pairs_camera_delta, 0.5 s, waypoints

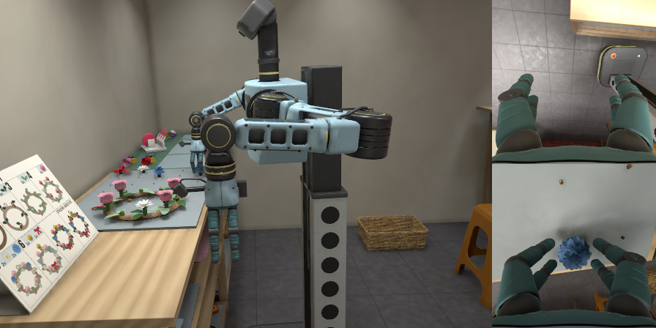R -205 18 1853, 5 97 25, 19 -25 95, 53, tips 18 -35 131, 19 35 131, -19 35 131, -19 -35 131. L -42 154 830, 5 97 25, -5 -25 97, 112, tips 19 66 131, 19 -66 131, -19 -66 131, -19 66 131. Base. Camera 513, -5 -97 -25

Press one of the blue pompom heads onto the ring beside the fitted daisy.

R: position x=+0 y=+3 z=+1 rotation rx=+0.0 ry=+0.0 rz=+0.1 grip=-34 thumb thumb_x=+0 thumb_y=+12 thumb_z=-1 index index_x=+0 index_y=-13 index_z=-1 middle middle_x=+0 middle_y=-12 middle_z=-1 ring ring_x=+0 ring_y=+12 ring_z=-1 | L: position x=+0 y=+0 z=+0 rotation rx=+0.0 ry=+0.0 rz=-0.1 | base forward=+0 left=+0 turn_left=+0.0
